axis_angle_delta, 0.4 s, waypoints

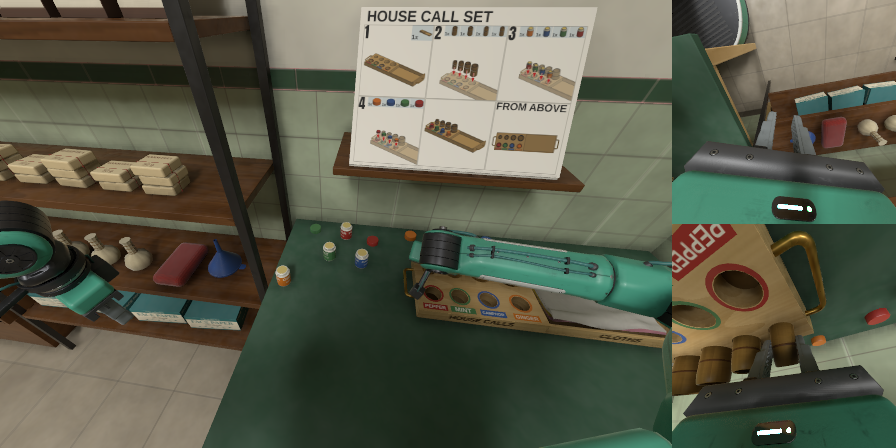R 567 -334 885, 52 -34 -78, 56 83 1, 34. L 439 339 999, 13 -1 -99, 59 81 7, 24. Base. Head -8 40. Camera 139 -11 1415, 76 -11 -64, -14 -99 0

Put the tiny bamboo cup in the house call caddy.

right position: -0.2 0.1 -0.2; rotation: 0.79 0.62 0.05 0.5; gripper: 3.0
left position: 0.0 0.1 0.0
base: 0.0 0.0 0.0
